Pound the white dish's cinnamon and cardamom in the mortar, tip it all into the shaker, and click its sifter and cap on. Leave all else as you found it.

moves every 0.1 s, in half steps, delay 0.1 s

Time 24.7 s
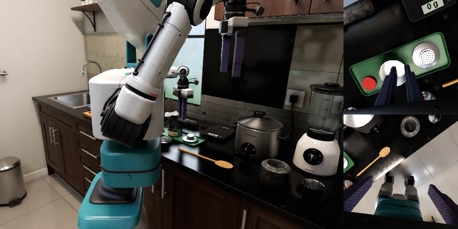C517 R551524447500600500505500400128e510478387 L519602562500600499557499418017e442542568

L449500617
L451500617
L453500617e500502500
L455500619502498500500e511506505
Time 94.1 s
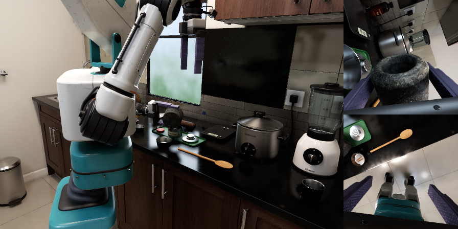C517 R519524464500600500529500404128e494478396 L513595548591503459498401489105e401539564

L502488512453500508500
L502490512457500509500
L503490510459500509500
L503490510461500507500
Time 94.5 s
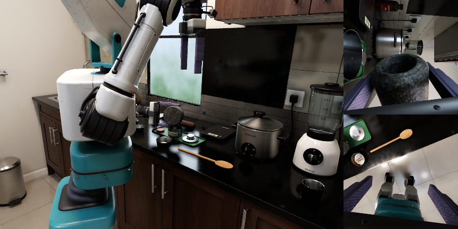C517 R519524464500600500529500404128e494478396 L514594551591495459505403524105e403542565

L503488510465500506500
L503486510469500506500
L503484510469500506500
L503484510471500506500
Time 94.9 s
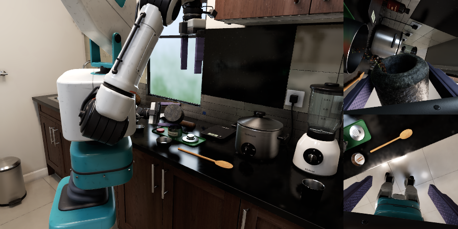C517 R519524465500600500529500404128e494478396 L515593554592489461511413549105e404545565

L501488504481500504500
hold
hold
L498492498
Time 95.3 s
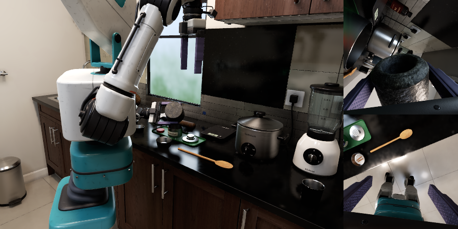C517 R519524464500600500529500404128e494478396 L515592555592487463513421560105e405545565

hold
hold
hold
L497494490517500494500
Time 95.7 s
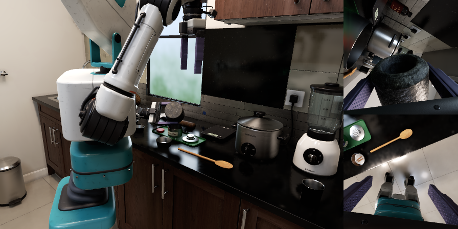C517 R519524464500600500529500404128e494478396 L515592555592487463513421560105e405545565

L496494481537500491500
L495494475552500488500
L493494475560500485500
L493494475562502486500
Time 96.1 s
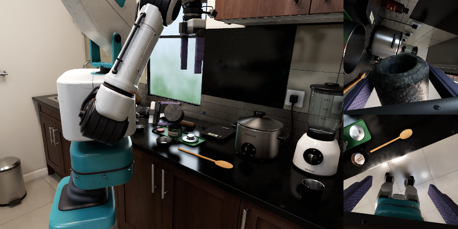C517 R519524464500600500529500404128e494478396 L515593552592492461508408538105e403543565

L495496477562502486500
L495498479565500484500
L494500481565500484500
L496500485563500484500e483490492
